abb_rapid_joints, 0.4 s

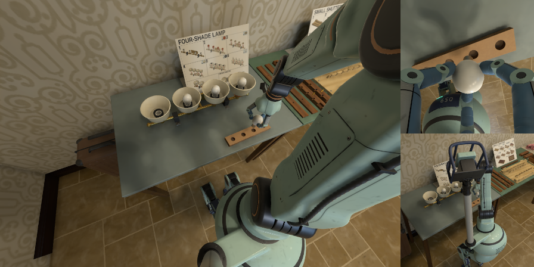R joints 35 0 130 9 41 97, 258 -188 116, 0 0 -100, -75 -66 0, 38, tips 0 -26 146, 24 14 146, -23 13 146. Torso joints 196. Base. Head -22 62. Camera 36 186 625, 44 -18 -88, -38 -93 0
MoveAbsJ [35.0,0.4,130.1,9.2,41.5,97.4], vmax, fine, tool0;
g_MoveTo 37.8;
Set_thumb [0.0,-26.1,146.0];
Set_index [24.3,13.8,146.0];
Set_middle [-23.2,13.1,146.1];
Set_torso [195.8];
Set_base [0.0,0.0,0.0];
Set_head [-22.0,61.9];

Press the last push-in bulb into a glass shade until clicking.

MoveAbsJ [21.0,-4.6,125.8,5.6,49.8,114.1], vmax, fine, tool0;
g_MoveTo 22.4;
Set_thumb [0.0,-7.8,137.8];
Set_index [0.3,0.9,133.9];
Set_middle [-0.2,0.2,134.1];
Set_base [0.1,-0.1,0.0];
